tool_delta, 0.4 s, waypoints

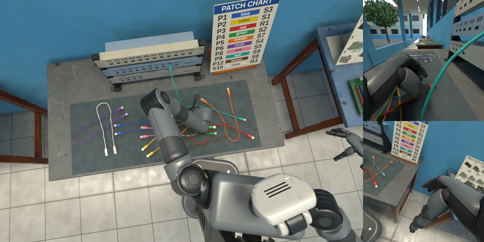R 678 972 100, -30 95 -3, -6 2 100, 96, tips 17 -13 122, 29 106 123, 6 107 125, -18 107 121. L -75 1140 321, -48 73 49, 86 28 42, 20, tips 17 -28 123, 25 -65 124, 6 -65 124, -13 -40 67. Base. Camera 1196, 0 98 21, 100 0 0

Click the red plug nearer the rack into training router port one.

R500500500500500500500t500500500i500500500m500500500r500500500 L496503540496496502501t500500500i500499500r500500500 B500500500
